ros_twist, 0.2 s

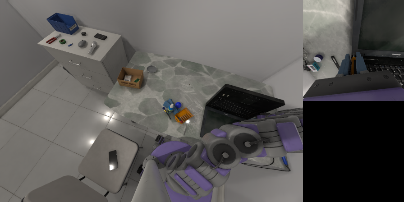R 601 -348 59, 21 4 -98, -42 90 -5, 19. Base. Camera 25 173 796, 38 24 -89, 54 -84 0

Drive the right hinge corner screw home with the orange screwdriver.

twist: {linear: {x: 0.007, y: -0.011, z: 0.000}, angular: {x: -0.30, y: -0.14, z: 1.45}}
gripper: {position: 0.000}
cmd_vel: {linear: {x: 0.000, y: 0.000}, angular: {z: 0.00}}
